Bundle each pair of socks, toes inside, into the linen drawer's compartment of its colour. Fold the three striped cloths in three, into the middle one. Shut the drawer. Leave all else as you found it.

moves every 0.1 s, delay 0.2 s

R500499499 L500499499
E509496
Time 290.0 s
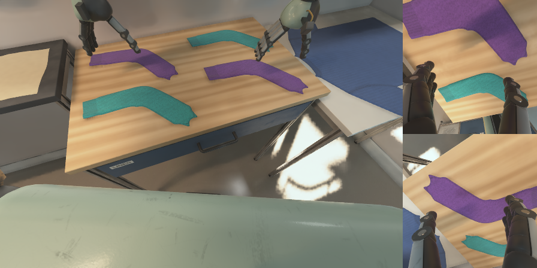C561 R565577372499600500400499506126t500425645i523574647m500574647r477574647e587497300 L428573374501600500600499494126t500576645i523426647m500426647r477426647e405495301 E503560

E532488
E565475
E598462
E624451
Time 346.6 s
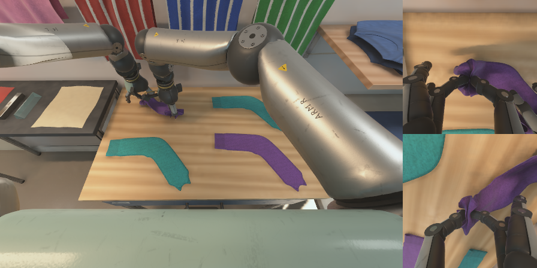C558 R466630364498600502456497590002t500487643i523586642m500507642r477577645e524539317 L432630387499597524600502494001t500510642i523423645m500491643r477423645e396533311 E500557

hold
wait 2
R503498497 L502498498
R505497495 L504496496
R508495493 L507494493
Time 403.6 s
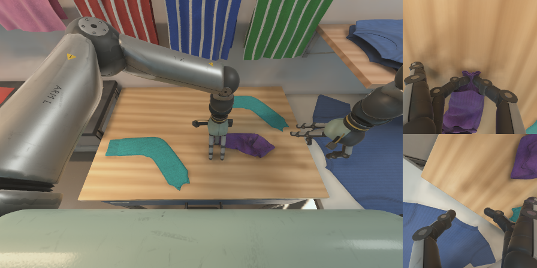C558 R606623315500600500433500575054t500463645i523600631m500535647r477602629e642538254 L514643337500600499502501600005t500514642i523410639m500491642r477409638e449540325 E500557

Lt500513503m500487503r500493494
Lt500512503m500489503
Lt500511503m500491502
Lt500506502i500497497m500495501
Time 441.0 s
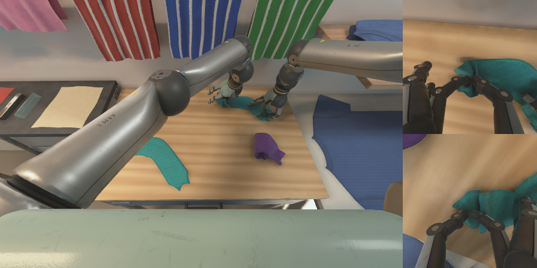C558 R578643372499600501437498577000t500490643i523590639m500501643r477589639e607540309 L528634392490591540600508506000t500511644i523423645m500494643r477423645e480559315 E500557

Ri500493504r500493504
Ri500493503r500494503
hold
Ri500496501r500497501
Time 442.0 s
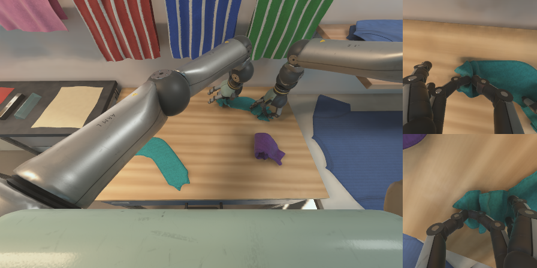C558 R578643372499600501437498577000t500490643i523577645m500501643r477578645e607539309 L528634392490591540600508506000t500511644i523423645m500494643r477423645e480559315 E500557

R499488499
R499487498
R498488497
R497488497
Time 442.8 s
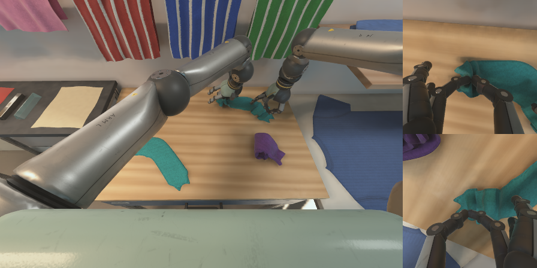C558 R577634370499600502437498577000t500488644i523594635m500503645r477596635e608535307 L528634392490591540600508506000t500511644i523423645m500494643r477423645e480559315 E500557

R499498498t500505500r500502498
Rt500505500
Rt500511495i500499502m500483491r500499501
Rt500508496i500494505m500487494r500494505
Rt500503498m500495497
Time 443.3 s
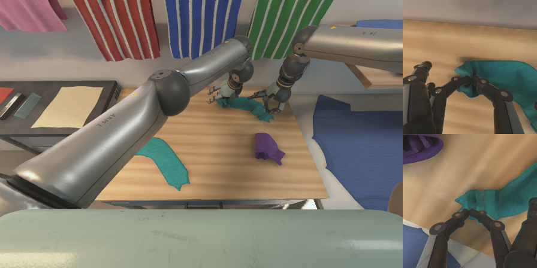C558 R576633370499600501437498577000t500491646i523603629m500505647r477602629e609535307 L528634392490591540600508506000t500511644i523423645m500494643r477423645e480559315 E500557

Ri500494505m500495498r500494505
Ri500494505r500494504
Ri500494504m500495498
Ri500495503
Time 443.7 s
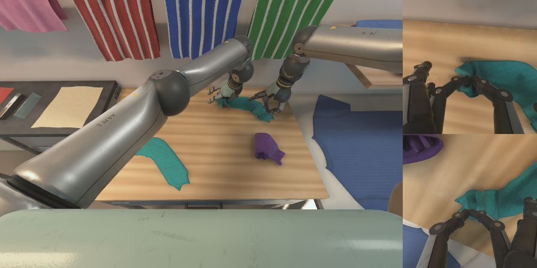C558 R576633370499600501437498577000t500491645i523596635m500505647r477595635e609535307 L528634392490591540600508506000t500511644i523423645m500494643r477423645e480559315 E500557

Rt500503499i500497502r500497502
Rr500498501
hold
Rt500502498
Rm500496498
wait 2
R499499500t500501499i500503498m500499499r500503498
R499499501t500500499i500508494m500502500r500507495
R498499501t500495500i500511491m500508500r500509494
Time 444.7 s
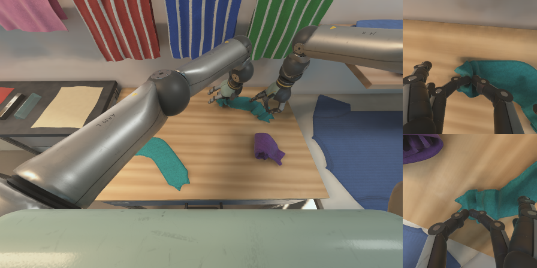C558 R576633370499600501437498577000t500490644i523591638m500504646r477590638e608535307 L528634392490591540600508506000t500511644i523423645m500494643r477423645e480559315 E500557

R498499501t500498500m500505500r500508494
R498499501t500495501i500506495m500507501r500506495
R498499501499500499500t500498501r500504497
R498499501t500495500m500506500
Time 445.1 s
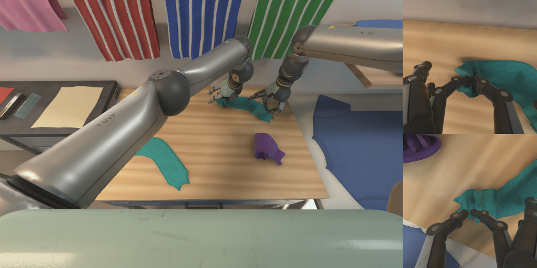C558 R576634371499600501437498577005t500487644i523601630m500510646r477599632e608535308 L528634392490591540600508506000t500511644i523423645m500494643r477423645e480559315 E500557

R498499501t500498500m500502500
R499500501t500496500m500504500
R499500501t500499500m500501500
R498499501t500495500m500504500
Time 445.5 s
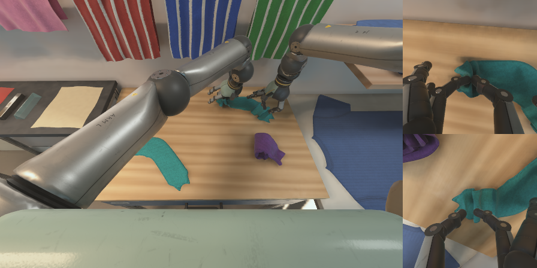C558 R576634372500600500437500577013t500484645i523603629m500515647r477603629e606535309 L528634392490591540600508506000t500511644i523423645m500494643r477423645e480559315 E500557

R498499502t500499500m500501500
R498500502t500496500m500504500
R497500501t500499500m500501500
R498500501500500499500t500495500m500504500
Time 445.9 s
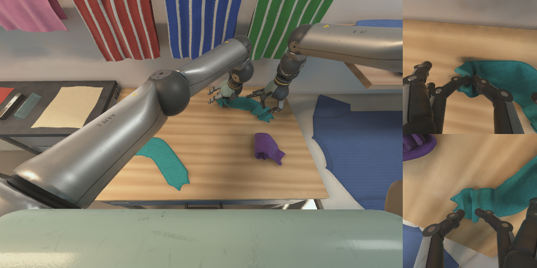C558 R575634373500600500437500577019t500481645i523603629m500517647r477603629e605536310 L528634392490591540600508506000t500511644i523423645m500494643r477423645e480559315 E500557

R498500501t500499500m500501500
R498502501t500496500m500504500
R498504501t500499500m500501500
R498508501t500496500m500504500
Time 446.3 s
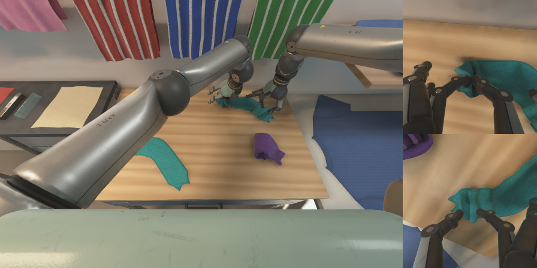C558 R575635374500600500437500577024t500478645i523603629m500520647r477603629e603536311 L528634392490591540600508506000t500511644i523423645m500494643r477423645e480559315 E500557

R497510501t500499500m500501500
R498507500t500496500m500504500
R498504499t500493500m500506500
Rt500490500m500510500
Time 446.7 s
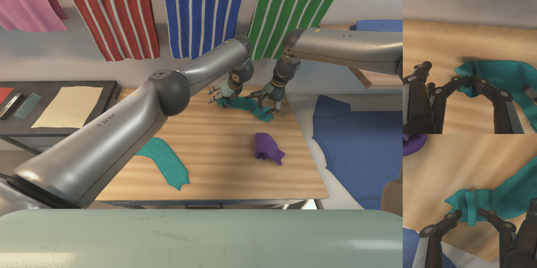C558 R574639375500600500437500577030t500476645i523603629m500523647r477603629e602538312 L528634392490591540600508506000t500511644i523423645m500494643r477423645e480559315 E500557

Rt500489500m500511500
hold
hold
hold
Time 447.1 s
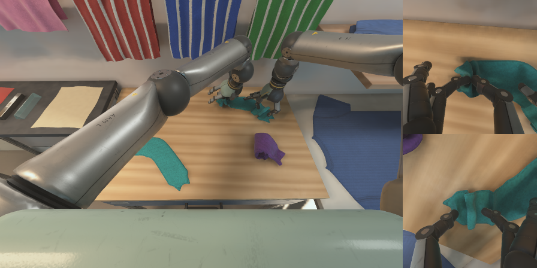C558 R574639375500600500437500577046t500468645i523603629m500532647r477603629e602539312 L528634392490591540600508506000t500511644i523423645m500494643r477423645e480559315 E500557

R500501499
R500502499
R499503499
R499503499
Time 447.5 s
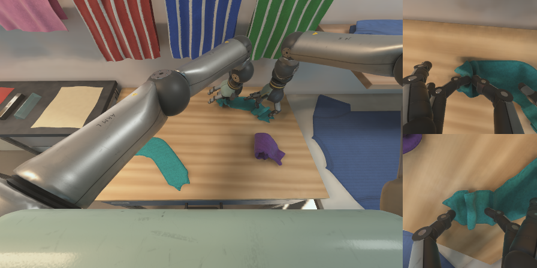C558 R574640375500600500437500577055t500463645i523603629m500536647r477603629e602539312 L528634392490591540600508506000t500511644i523423645m500494643r477423645e480559315 E500557

R499503499
R499503499
R499503499
R499502499
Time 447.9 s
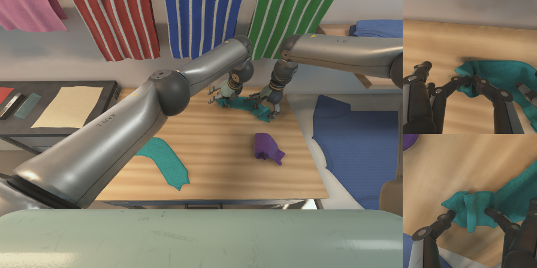C558 R574642375500600500437500577055t500463645i523603629m500536647r477603629e602540312 L528634392490591540600508506000t500511644i523423645m500494643r477423645e480559315 E500557

R499502499
R500504498m500501500
hold
R500503498
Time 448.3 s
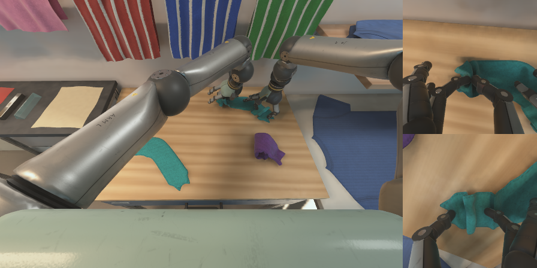C558 R574643376500600501437499577054t500463645i523603629m500535646r477603629e602541313 L528634392490591540600508506000t500511644i523423645m500494643r477423645e480559315 E500557

Rt500499500
hold
Rt500501500m500499501
Rt500505500i500498502m500493500r500499501
Rt500511498i500494505m500484497r500496503
Rt500516497m500477495r500493506
Rt500515497i500494505r500494505
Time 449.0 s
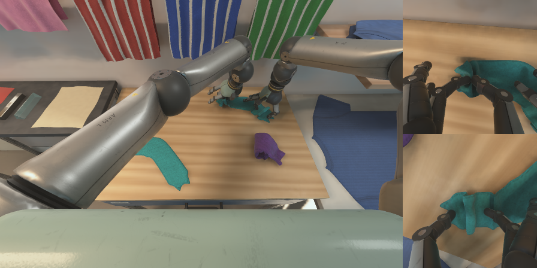C558 R574643376500600501437499577046t500466645i523601630m500530645r477601630e602541313 L528634392490591540600508506000t500511644i523423645m500494643r477423645e480559315 E500557

Rt500510499i500494505m500491499r500494505
Ri500494505m500499501r500494505
Rt500502501i500494504m500502502r500494504
Rt500499501i500499500m500505502r500499500
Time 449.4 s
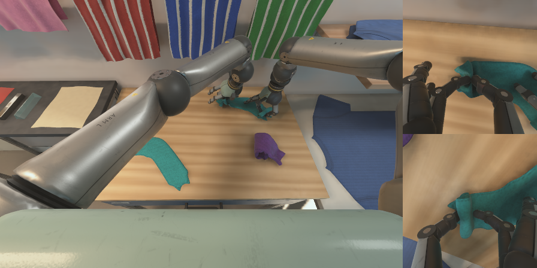C558 R574643375500600500437500577017t500478642i523595636m500513642r477595636e601541313 L528634392490591540600508506000t500511644i523423645m500494643r477423645e480559315 E500557

Rt500493502i500506495m500511503r500507495
Rt500490502i500511491m500514503r500510492
Rt500489502i500510492m500513503r500510492
Rt500490502m500512502
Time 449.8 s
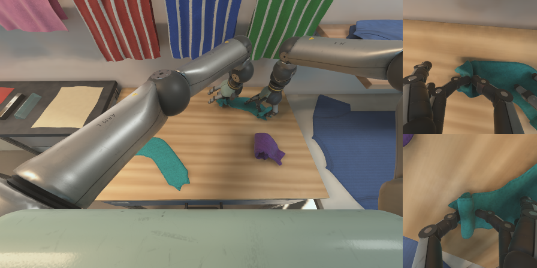C558 R574643375500600500437500577026t500476643i523597634m500520645r477597634e601541313 L528634392490591540600508506000t500511644i523423645m500494643r477423645e480559315 E500557

Rt500492501m500511502
Rt500493501m500511502
Rt500499501m500504502
Rt500506499i500499501m500493499r500499501
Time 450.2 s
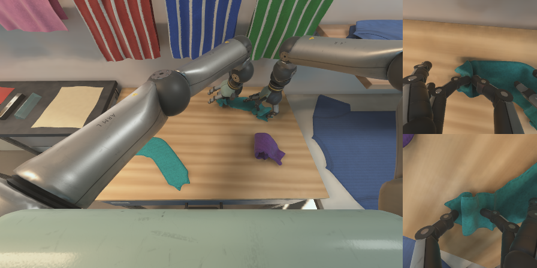C558 R574643375500600500437500577041t500469644i523602629m500528646r477602629e601541313 L528634392490591540600508506000t500511644i523423645m500494643r477423645e480559315 E500557

Rt500516496i500495504m500478494r500495504
R500503498499500500500t500525492i500494505m500466486r500494505
Ri500494505m500473489r500494505
Rt500511498i500494505m500490498r500494505
Rt500504501i500494505m500501504r500494505
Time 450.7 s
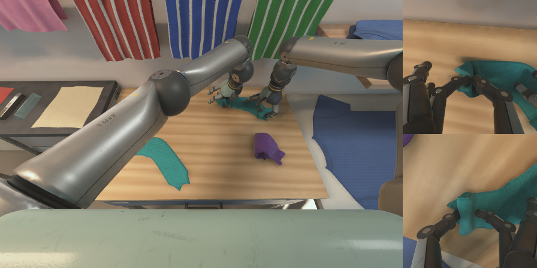C558 R574644375500600500437500577004t500483641i523598633m500505638r477598633e601541313 L528634392490591540600508506000t500511644i523423645m500494643r477423645e480559315 E500557

Rt500502501i500496503m500502503r500496503
Rt500497502i500502498m500508504r500502498
Rt500490503i500508493m500516505r500508493
Rt500488503i500510492m500517504r500511491
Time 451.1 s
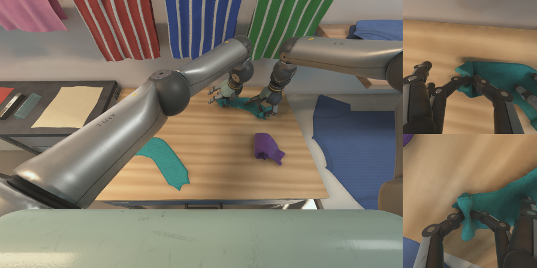C558 R574644375500600500437500577004t500485642i523592638m500507642r477592638e601541313 L528634392490591540600508506000t500511644i523423645m500494643r477423645e480559315 E500557

Rt500487503m500516503
Rt500488503m500514503r500506495
Rt500490502m500512503r500504496
Rt500492502m500510503r500503497
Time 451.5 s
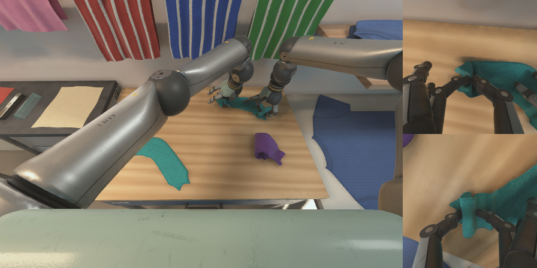C558 R574643375500600500437500577027t500477644i523602630m500521645r477599632e601541313 L528634392490591540600508506000t500511644i523423645m500494643r477423645e480559315 E500557

Rt500499500m500502501
Rt500510498i500498502m500489498r500502498
Rt500519494i500494505m500476491r500499501
Rt500527490m500465484r500496503
